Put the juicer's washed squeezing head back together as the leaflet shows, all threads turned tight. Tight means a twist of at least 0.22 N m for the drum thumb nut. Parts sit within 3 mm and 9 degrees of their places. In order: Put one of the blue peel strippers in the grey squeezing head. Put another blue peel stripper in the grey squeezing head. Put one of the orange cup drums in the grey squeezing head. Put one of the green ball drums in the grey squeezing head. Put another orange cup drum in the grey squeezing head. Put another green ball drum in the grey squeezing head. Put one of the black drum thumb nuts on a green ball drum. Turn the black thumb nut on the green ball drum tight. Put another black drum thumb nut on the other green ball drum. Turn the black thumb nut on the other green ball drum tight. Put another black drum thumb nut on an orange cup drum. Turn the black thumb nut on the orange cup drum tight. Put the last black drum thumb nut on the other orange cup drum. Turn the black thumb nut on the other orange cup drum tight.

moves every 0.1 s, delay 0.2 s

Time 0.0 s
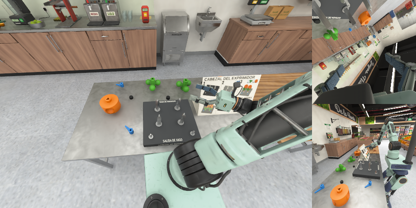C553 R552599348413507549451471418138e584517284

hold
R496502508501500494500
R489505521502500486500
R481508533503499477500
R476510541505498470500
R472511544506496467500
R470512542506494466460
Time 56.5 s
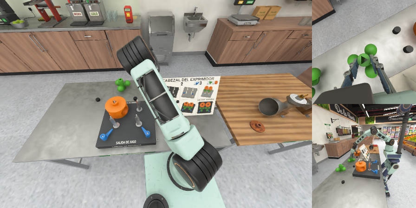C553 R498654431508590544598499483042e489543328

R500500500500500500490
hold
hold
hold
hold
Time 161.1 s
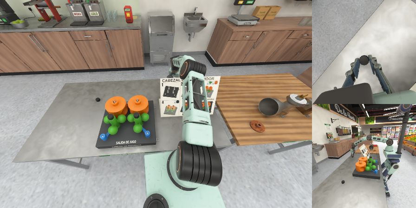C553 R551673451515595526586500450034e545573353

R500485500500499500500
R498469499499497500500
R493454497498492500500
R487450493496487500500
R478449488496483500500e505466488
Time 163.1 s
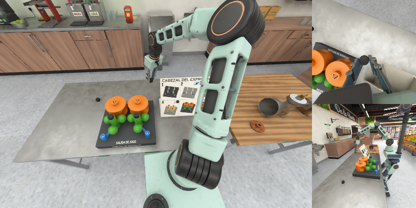C553 R491622397483598514568501573034e549521321

R470498450502480503500
R473501450502482503500
R478506454501485503500
R483511461501488502500
R489516476500492501500
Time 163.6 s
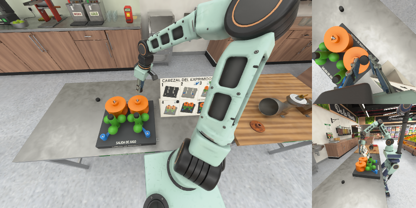C553 R476622371474596511538500592034e551514311

R495518490500496501500
R499512498
hold
hold
R500500501
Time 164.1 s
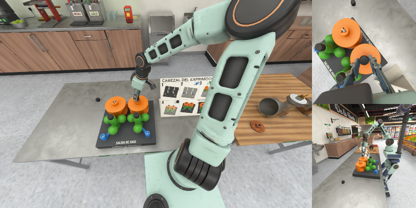C553 R473628364472596509531500595034e551514312

hold
hold
hold
R501503500
R501506501
R501507501
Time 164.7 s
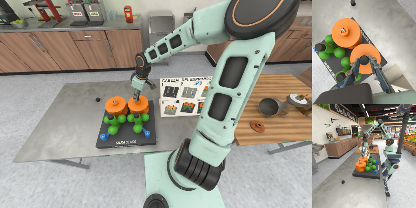C553 R473629364472596509531500595034e551514312

R500506500
R501504500
hold
hold
R500503500
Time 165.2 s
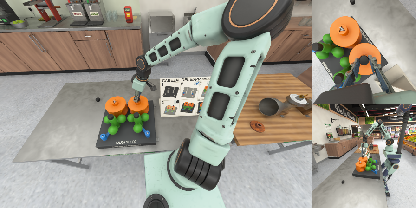C553 R473631364472596509531500595034e550515314

R500505501
hold
hold
R500500501500500500518
hold
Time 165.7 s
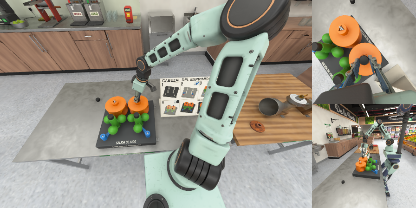C553 R473632364472596509531500595034e550516315

hold
hold
R500500500501498499500
R500501500503487496500
R499501500505475493500
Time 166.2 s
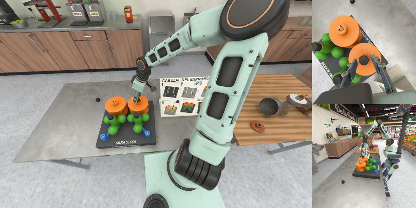C553 R473633365473596509530499595052e550516315

R499501500506468492500e503511514
R499501500506465491500
R499500500506464491500
R499501500505463491500
R499501500504463491500
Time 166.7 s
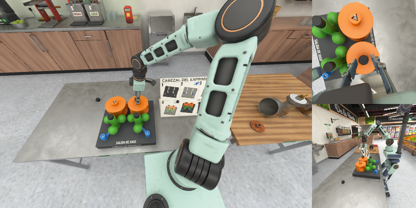C553 R473633365483598506471489595052e550521321

R499501501502463492500
R499500500501463492500e499517517
R500501500501464493500
R499501500500468494500
R499501500500474495460
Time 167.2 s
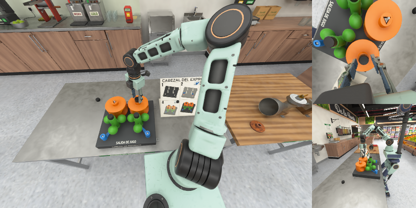C553 R472633365495600502416495553052e549529330

R499500500500485497460
R500500500500495499460
R501500500500500500460
R500500501500501500490
R500500501500500500490
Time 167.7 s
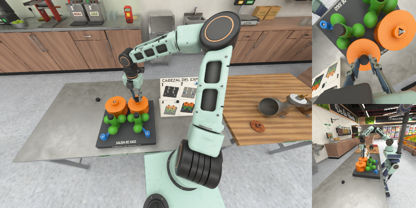C553 R472633365500600501405499531034e547531333

R500500501500500500490
hold
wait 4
R500501501500503500500
R500501501500519500500
R500501501500537500500e491490493
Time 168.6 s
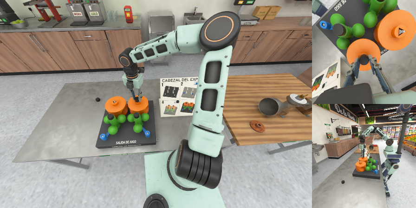C553 R472633365500600501405500531034e547531333

R500501501500549500500
R500501501500555500500
R500501501500557500500e484486488
R500501501499557500500
R500501501499558500500
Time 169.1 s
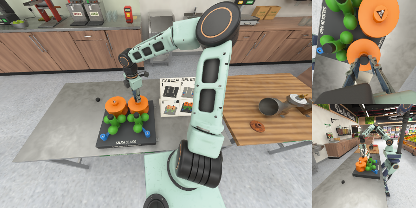C553 R472633365500600501454499589034e541524327

R500501501499558500500
R500501501499558500500e484491490
R500501501499559500500
R500501501499559500500
R500501501499557500500
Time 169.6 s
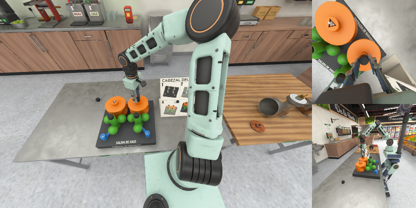C553 R472633365501600501556499583034e532518320

R500501501499557500500e488495493
R500501501499558501500
R500501501499557501500
R500501501500557501500
R500501501500557501500
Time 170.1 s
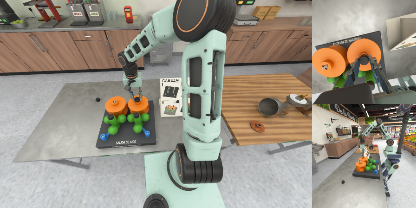C553 R472633365501600499599499490034e524515315

R500501501500557501500e491497493
R500501501500557500500
R500501501500556500500
R500501501500558500500
R500501501500556500500
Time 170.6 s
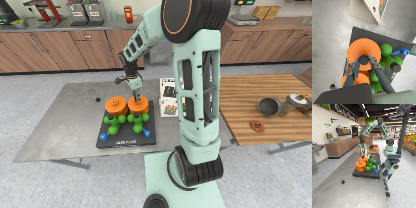C553 R472633365500600499539499408033e518513310

R500501501500548500500
R500501501500536500500
R500501501500520500500
hold
R500501501500501500500
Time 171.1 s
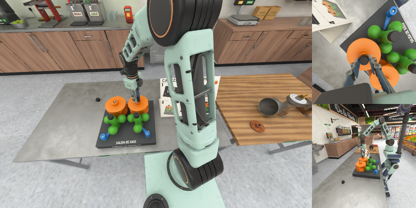C553 R472633365499600500456500410033e513512307

hold
hold
R500501501500499500514
hold
hold
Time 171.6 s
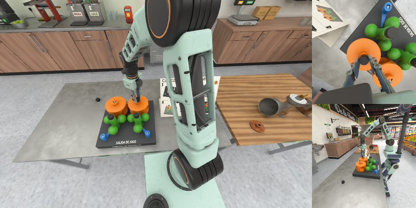C553 R472633365499600500453500412034e513512307

R500500499
R500500499500497500500
R500499499500481500500e508501504
R500499500500463500500
R501499501500452500500
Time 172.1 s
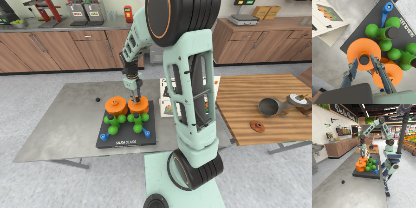C553 R472633365499600500459500409048e515512308

R500500500500447500500
R499500500500445500500
R500500500500444500500
R500500500500444500500
R500501499500444500500e514504510
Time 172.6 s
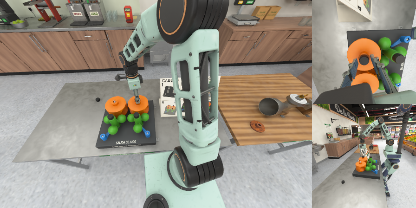C553 R472633365500600500550500413048e520513311

R500500500500443500500
R501500501500444501500
R500500500500443501500
R500500499501444500500
R500500500501444500500e514507511
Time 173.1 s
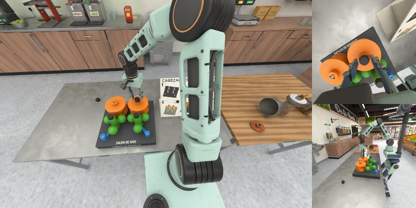C553 R472633365500600499600500500048e527515316

R500501500500444500500
R500500501500444500500
R500500500501444500500
R500500500501444500500e516510512
R500500500500444499500
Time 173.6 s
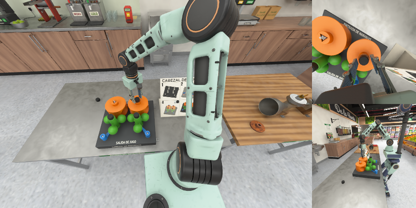C553 R472633365500600500549500587048e534519322

R500500500500444500500
R500501500500443500500
R501501500501443500500e517516513
R500500500501444500500
R500500500500444500500
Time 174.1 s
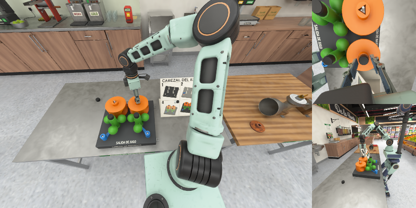C553 R472634365501600501448500585048e543526329

R500500500500446500500
R500501500500454500500e512517512
R500500500501464500460
R500500500500479500460
R500500499500493500460
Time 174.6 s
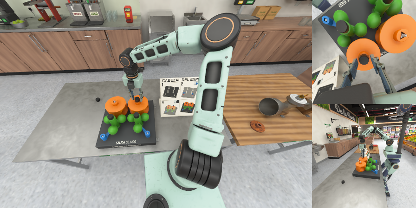C553 R472633365499600501400499507048e550535335

R499500500500499500461
hold
hold
R500500500500504500500
R500500500500519500500
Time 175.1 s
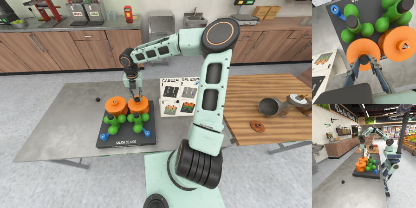C553 R472633365499600501400499494034e550535335

R500500500500537500500
R500500500500548500500e488486490
R500500500499554500500
R500500500499556500500
R499500500499557500500
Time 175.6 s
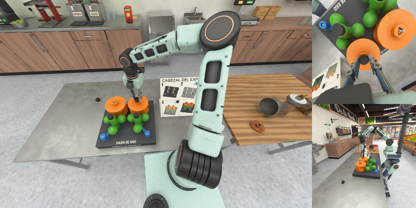C553 R472633365500600501413499550034e545529331

R499500500499556500500e484487489
R499500500499557500500
R499500501499557500500
R499500501499556500500e485491491
R499500501499557500500
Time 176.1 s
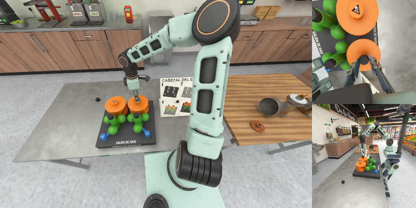C553 R472633365501600501501499600034e536520323

R499500501499557500500
R499500501499556501500
R499500502499555501500
R500500502499557501500e490495493
R500500502500556501500
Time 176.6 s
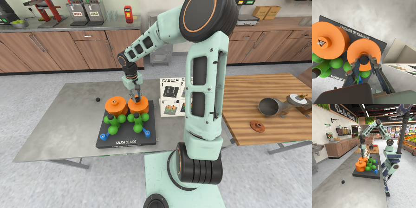C553 R472633365501600500588499548034e528516318

R500500502500557501500
R500500502500556501500
R500500502500556500500
R500500501500556500500e491497492
R501500501500556500500
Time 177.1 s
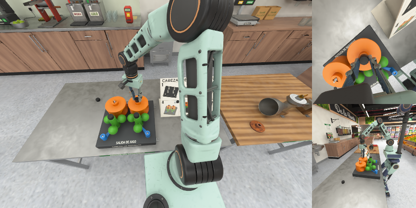C553 R472633365500600499585499447034e521514313

R501500501500555500500
R501500501500555500500
R501500501500555500500
R501500501500548500500
R501500501499536500500
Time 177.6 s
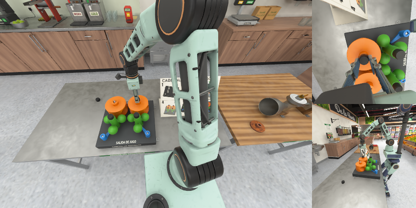C553 R472633365499600500497500400034e515512308

R501500501499520500500
hold
hold
hold
R501500500500499500514
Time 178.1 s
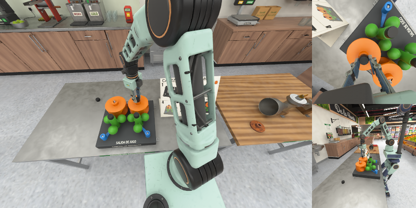C553 R472633365499600501453500412034e513512307

hold
hold
R500501500499500500500
hold
hold
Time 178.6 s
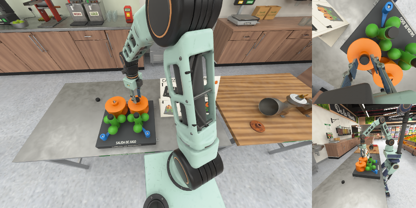C553 R472633365499600501454500411048e513512307

R499500499500489500500e505500504
R499500499500471500500
R501500500500457500500
R500500500500449500500
R500500500500445500500
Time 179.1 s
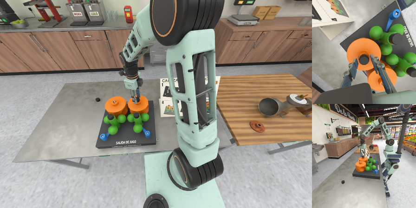C553 R472634365499600500490500401048e516512309

R500500500501444500500
R500500500501445500500
R500500500500444500500e514505510
R500500501500444500500
R501500501500444500500
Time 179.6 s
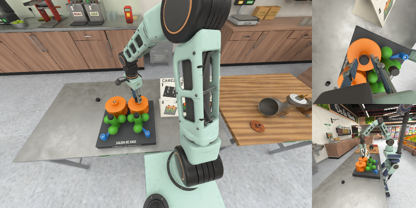C553 R472633365500600500581500441048e522514313

R500500499500444500500
R500500500500444500500e514506511
R500500500500444500500
R500500500500444500500
R500500500501443500500
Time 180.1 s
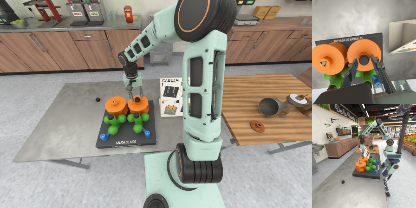C553 R472633365501600500591500541048e529517318

R500500500501444500500e516509512
R500500500500444500500
R500501500500445500500
R500501500500444500500
R500500500500444500500
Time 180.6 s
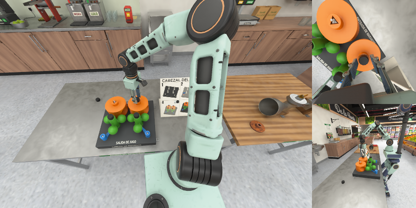C553 R472634365501600501509499600048e537521324

R500500500500445500500e517515513
R500500500501444500500
R500500500501443500500
R500500500500443500500e515518514
R500501500500449500500
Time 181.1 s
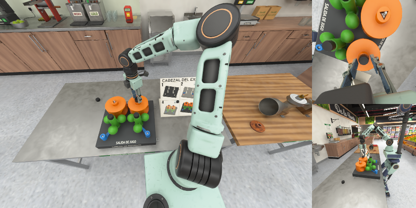C553 R472633365500600501418499557048e545529331

R500501500500458500500
R500500499500472500460
R500500500501487500460
R500500500500497500460
R499500500500500500460
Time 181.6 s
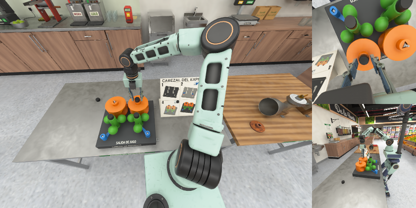C553 R472634365500600501400500495040e550535335

hold
hold
R500500500500511500500e499499499
R500500500500529500500
R500500500500543500500
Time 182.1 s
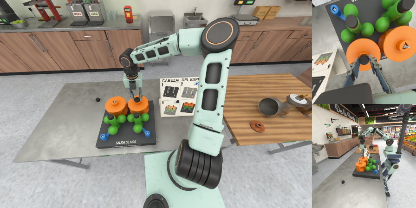C553 R472634365500600501400500501035e549535335

R500500500499551500500
R500500500499555500500e487485489
R499500500499556500500
R499500500500556500500
R499500500499556500500
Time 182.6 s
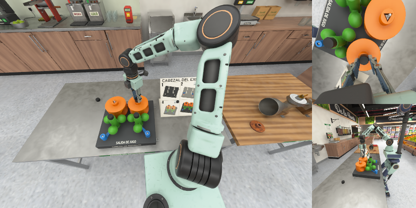C553 R472634365500600501442499581035e543526329

R499500500499556500500e485489490
R499500501499556500500
R499500501499556500500
R499500501499557500500
R499500501499556500500e487494492
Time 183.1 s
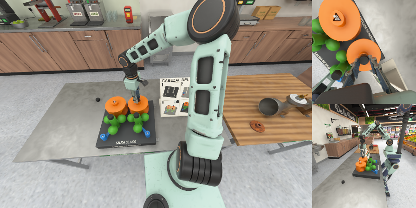C553 R472634365501600501542499591035e534519322

R499500502499556501500
R499500502499556501500
R499500502499556501500
R500500502500556501500
R500500502500557501500
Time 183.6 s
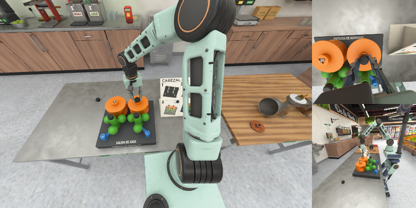C553 R472634365501600499600499509035e526516317

R500500502500557501500e491496492
R500500502501556501500
R501500502501556500500
R501500502500555500500
R501500501500556500500
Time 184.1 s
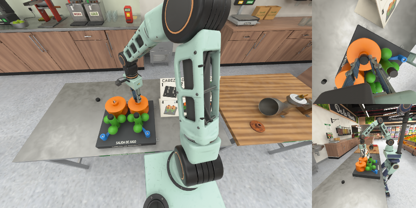C553 R472634365500600499556499417035e519513312

R501500501500557500500e491497492
R501500501500552500500
R501500501500542500500
R501500501500528500500
R501500500500512500500
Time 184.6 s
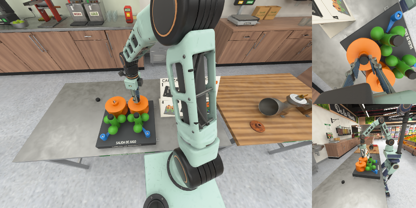C553 R472634365499600500464500407035e514512308

R501499500500503500500
hold
hold
R501499500500500500513
hold
hold
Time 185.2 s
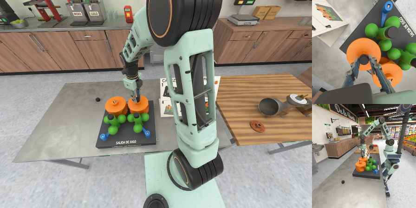C553 R472634365499600500454500411035e514512307

hold
R499501500
hold
R500500500500490500500
R500500500500473500500
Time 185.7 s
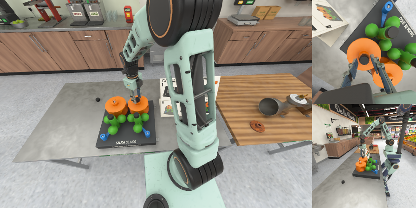C553 R472634365499600500454500411048e514512307

R500500500500459500500
R500501500500450499500e511503509
R500500500500448500500
R500500500500448500500
R500500500501447500500
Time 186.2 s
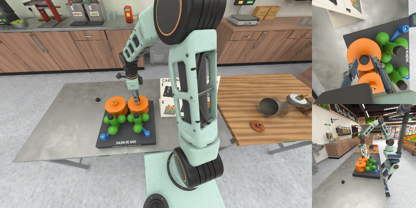C553 R472634365499600499527500404048e518513311

R500500500501446500500
R500500500500446500500
R500500500500446500500e514505511
R500500500500447500500
R501500500500447500500
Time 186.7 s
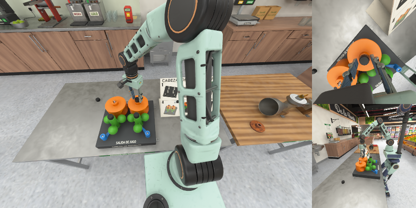C553 R472634365500600500596500471048e524515315

R500500500500447500500
R500500500500447500500
R500500500500447500500e515508511
R500500500501447500500
R500501500501447500500
